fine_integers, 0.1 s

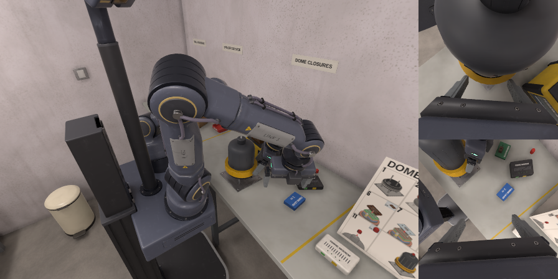R 328 -347 1066, 18 25 -95, 81 -59 0, 106. L 419 -125 943, -30 33 -90, 73 68 0, 89. Base. Camera -90 -643 1548, 40 74 -54, 86 -51 -7
32770,-34700,106620,-26449,-13491,-4106,10634,41927,-12521,94288,-10836,-24809,-2549,8869,0,0,0

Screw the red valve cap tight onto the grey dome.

32733,-34636,106647,-26455,-13503,-4108,10634,39504,-13246,94256,-14886,-22628,-3707,8643,-16,-1,-1
